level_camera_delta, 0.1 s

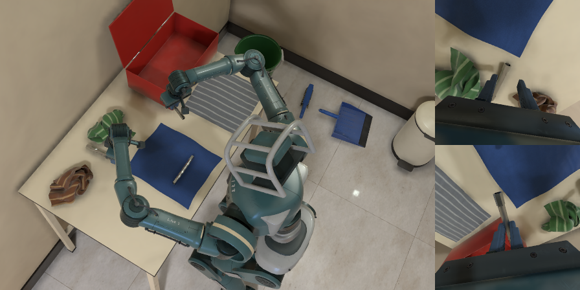R -59 1588 1014, -10 98 15, -80 1 -59, 11. L -273 1682 836, -17 98 6, -28 1 -96, 43. Base. Camera 1758, 6 88 47, 100 -7 0

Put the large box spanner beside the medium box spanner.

R500500500500500500489 L465508522501516504500 B500500500
